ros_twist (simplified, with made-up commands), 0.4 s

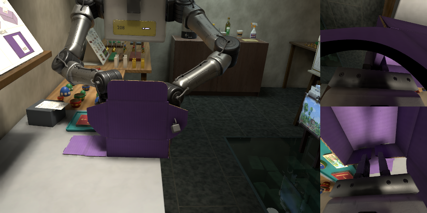R 578 -21 898, 1 0 -100, 100 5 1, 24. L 566 186 856, 0 0 -100, 5 -100 0, 9. Base. Camera 1422 180 1340, -92 -3 -38, -4 100 4

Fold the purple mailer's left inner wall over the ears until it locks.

right_twist: {linear: {x: 0.000, y: 0.000, z: 0.000}, angular: {x: 0.00, y: 0.00, z: 0.00}}
right_gripper: {position: 0.026}
left_twist: {linear: {x: 0.000, y: -0.001, z: -0.044}, angular: {x: -0.01, y: 0.00, z: 0.00}}
left_gripper: {position: 0.007}
cmd_vel: {linear: {x: 0.000, y: 0.000}, angular: {z: 0.000}}
